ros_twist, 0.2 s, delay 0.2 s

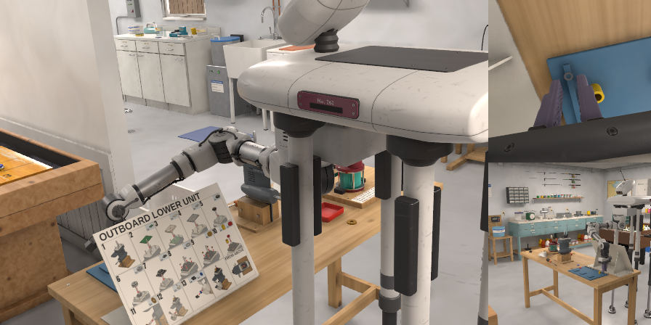R 701 282 42, 0 0 -100, 100 7 0, 20. Base. Camera -610 892 858, 73 -60 -33, -65 -75 -7

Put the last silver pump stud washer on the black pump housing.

twist: {linear: {x: -0.001, y: 0.001, z: -0.010}, angular: {x: 0.00, y: 0.00, z: 0.00}}
gripper: {position: 0.020}
cmd_vel: {linear: {x: 0.000, y: 0.000}, angular: {z: 0.00}}
